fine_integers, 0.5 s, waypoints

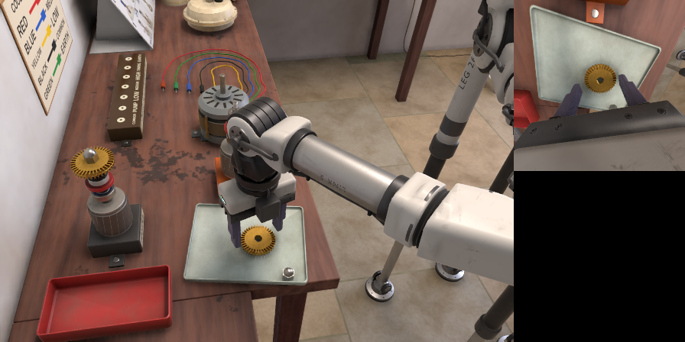R 638 -3 38, 0 0 -100, -99 -14 0, 68. Camera 785 413 609, -24 -68 -70, -95 32 1
63775,-313,3773,23694,-20584,-62,6775

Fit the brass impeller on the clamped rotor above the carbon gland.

63602,-304,1825,23182,-21154,-69,6775
